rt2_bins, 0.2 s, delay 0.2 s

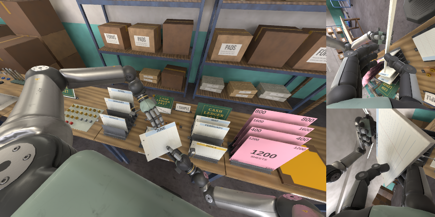R 348 109 242, 20 90 38, 39 29 -88, 0, tips 0 11 133, 23 28 147, 0 28 147, -23 28 147. L 407 192 329, -38 -71 -60, 42 44 -79, 14, tips 0 17 144, 23 -15 146, 0 -15 146, -23 -14 146. Base. Camera 126 35 819, 60 27 -75, 41 -91 0

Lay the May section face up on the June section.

0 138 140 118 117 145 107 255 128 128 128 128 128 128 128 128 128 128 128 128 150 102 130 143 107 112 213 128 128 128 128 128 128 128 128 128 128 128 128 128 128 128
